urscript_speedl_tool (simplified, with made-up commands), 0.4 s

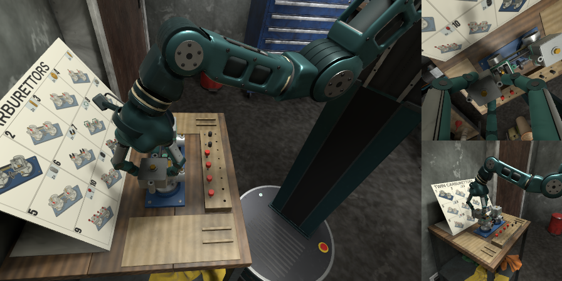R -89 372 292, -1 99 10, 82 -5 57, 53, tips 0 -37 153, 25 14 150, -34 19 153. Base. Camera 520, 5 72 69, 100 -8 0

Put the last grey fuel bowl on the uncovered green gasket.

speedl(in_tool([0.073, 0.077, -0.004, 0.00, 0.00, 0.00]), a=5)
rq_move(189)
set_thumb([0.000, 0.000, 0.000])
set_index([0.000, 0.000, 0.000])
set_middle([0.000, 0.000, 0.000])
set_base([0.000, 0.000, 0.000])
